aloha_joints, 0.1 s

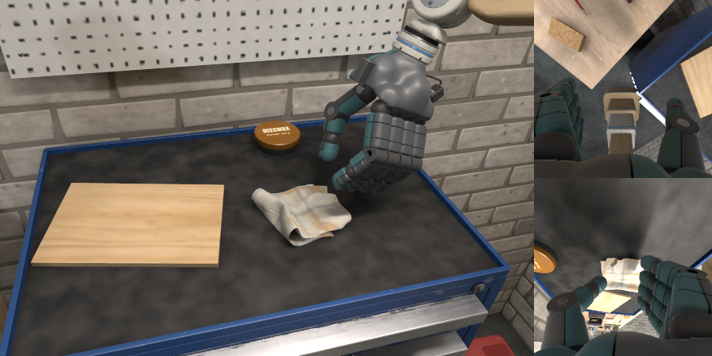R joints -13 83 88 108 -66 -162, 396 -569 1050, 24 36 -90, -85 53 -2, 59, tips 0 -44 180, 43 41 183, 14 41 183, -14 41 183, -43 41 183. L joints 74 -7 40 10 -108 117, 655 -26 1133, 0 0 -100, 0 -100 0, 156, tips 0 97 180, 43 -93 183, 14 -93 183, -14 -93 183, -43 -93 183. Torso joints 674. Camera 230 3 1456, 38 -70 -61, -87 -50 4
[1.285, -0.121, 0.704, 0.169, -1.885, 2.036, 1.00, 0.000, 0.097, 0.180, 0.043, -0.093, 0.183, 0.014, -0.093, 0.183, -0.014, -0.093, 0.183, -0.043, -0.093, 0.183, -0.231, 1.448, 1.536, 1.887, -1.155, -2.831, 0.38, 0.000, -0.044, 0.180, 0.043, 0.041, 0.183, 0.014, 0.041, 0.183, -0.014, 0.041, 0.183, -0.043, 0.041, 0.183, 0.674]

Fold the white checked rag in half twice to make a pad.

[1.286, -0.121, 0.702, 0.170, -1.884, 2.036, 1.00, 0.000, 0.097, 0.180, 0.043, -0.093, 0.183, 0.014, -0.093, 0.183, -0.014, -0.093, 0.183, -0.043, -0.093, 0.183, -0.197, 1.425, 1.561, 1.791, -1.196, -2.781, 0.33, 0.000, -0.039, 0.180, 0.043, 0.036, 0.183, 0.014, 0.036, 0.183, -0.014, 0.036, 0.183, -0.043, 0.036, 0.183, 0.674]
